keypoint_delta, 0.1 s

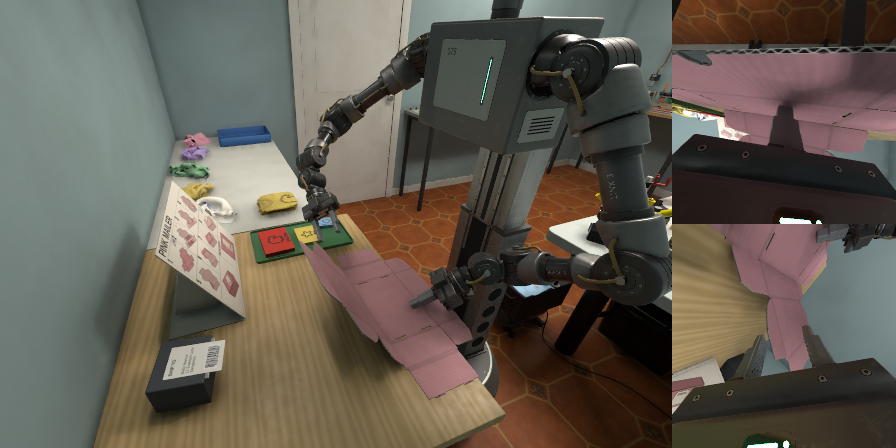R -24 512 772, 28 45 -85, 82 -57 -3, 50. L 222 650 620, -79 62 0, 0 0 -100, 0. Base. Camera 667, 0 53 85, 100 0 0

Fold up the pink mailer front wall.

R522491499535499512474553520 L503481501503505504505506504 B500500500
